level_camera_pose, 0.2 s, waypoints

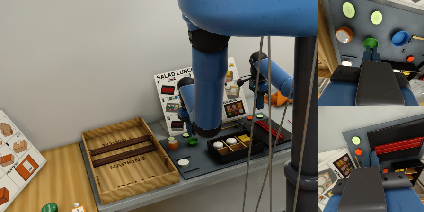R 363 811 1585, 0 100 0, 31 0 -95, 7. L 40 843 1464, 0 100 0, 95 0 31, 8. Base. Camera 1762, -5 43 90, 99 12 0
R591703646500600500531500405007 L510711616500600500595500531008 B500500500

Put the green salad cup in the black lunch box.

R591703646500600500531500405009 L510715616500600500595500531009
